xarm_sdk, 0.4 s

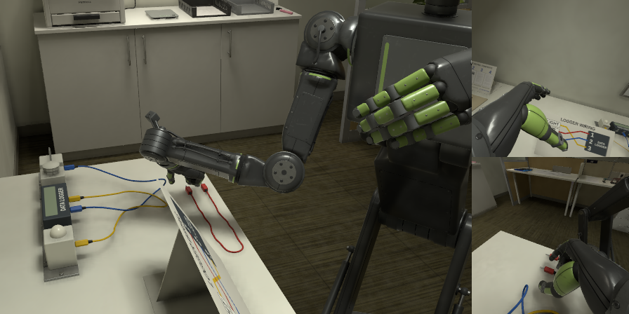R 189 -533 49, -25 -45 -86, -85 53 -3, 31, tips 15 15 125, 15 79 125, 7 44 74, -10 40 66, -22 39 59. L 528 73 493, 4 -76 -64, -98 8 -16, 96, tips 15 12 123, 21 -106 124, 4 -106 125, -13 -107 122, -28 -104 102. Base. Camera 1120 249 719, -75 -49 -45, -56 83 2
right.set_servo_cartesian([189.4, -532.6, 48.7, -177.7, -30.6, -123.3])
right.set_gripper_position(275)
right.move_thumb(15.0, 15.1, 124.5)
right.move_index(14.7, 78.6, 125.2)
right.move_middle(6.6, 43.7, 73.8)
right.move_ring(-10.2, 39.9, 66.3)
right.move_little(-21.7, 39.1, 59.2)
left.set_servo_cartesian([527.9, 73.1, 492.6, -165.6, -48.3, -105.8])
left.set_gripper_position(850)
left.move_thumb(15.0, 12.0, 123.1)
left.move_index(21.1, -105.6, 124.2)
left.move_middle(4.0, -106.2, 125.3)
left.move_ring(-12.6, -106.9, 121.5)
left.move_little(-28.1, -104.4, 102.2)
base.move(0.0, 0.0, 0.0)

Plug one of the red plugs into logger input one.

right.set_servo_cartesian([189.6, -527.9, 39.4, -178.9, -30.0, -125.5])
right.set_gripper_position(278)
right.move_thumb(15.3, 15.2, 124.4)
right.move_index(14.7, 78.5, 125.2)
right.move_middle(6.6, 43.4, 73.0)
right.move_ring(-10.4, 40.1, 65.6)
right.move_little(-21.2, 39.1, 59.0)
left.set_servo_cartesian([527.8, 73.2, 492.3, -165.6, -48.3, -105.8])
base.move(0.1, -0.1, 0.0)
